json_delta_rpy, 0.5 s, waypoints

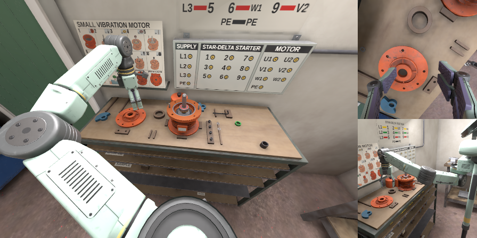R 698 303 142, 0 0 -100, -83 -55 0, 78. Base. Head 9 43. Camera 238 13 492, 72 11 -68, 15 -99 0

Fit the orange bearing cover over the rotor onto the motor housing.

{"arm": {"position": {"x": 12.6, "y": 62.6, "z": -60.0}, "rotation": {"roll": 0.3, "pitch": -0.3, "yaw": 0.0}}, "base": {"forward": -0.2, "left": 0.3, "turn_left": 0.0}}
